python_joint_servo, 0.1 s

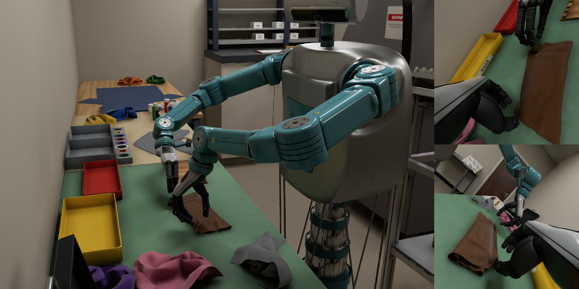R joints 69 40 -86 78 134 -42 -80, 501 -98 54, 4 36 -93, 11 93 36, 30, tips 15 24 124, 21 69 125, 4 69 125. L joints 81 31 -94 98 61 -68 51, 473 100 55, -29 12 -95, -88 35 31, 31, tips 15 -24 124, 21 -70 125, 4 -70 125. Torso joints 342. Base. Camera 712 1114 589, -27 -91 -31, -96 28 0
right.servo_j([1.199, 0.703, -1.502, 1.362, 2.333, -0.734, -1.402])
right.gripper.move(0.030)
right.move_thumb(0.015, 0.024, 0.124)
right.move_index(0.021, 0.069, 0.125)
right.move_middle(0.004, 0.069, 0.125)
left.servo_j([1.408, 0.543, -1.647, 1.713, 1.057, -1.184, 0.895])
left.gripper.move(0.031)
left.move_thumb(0.015, -0.024, 0.124)
left.move_index(0.021, -0.070, 0.125)
left.move_middle(0.004, -0.070, 0.125)
torso.move(0.342)
base.move(0.000, 0.000, 0.000)

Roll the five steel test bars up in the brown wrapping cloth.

right.servo_j([1.291, 0.764, -1.654, 1.525, 2.240, -0.497, -1.168])
right.move_middle(0.004, 0.070, 0.125)
left.servo_j([1.396, 0.570, -1.648, 1.780, 0.978, -1.191, 1.004])
left.move_thumb(0.016, -0.024, 0.124)
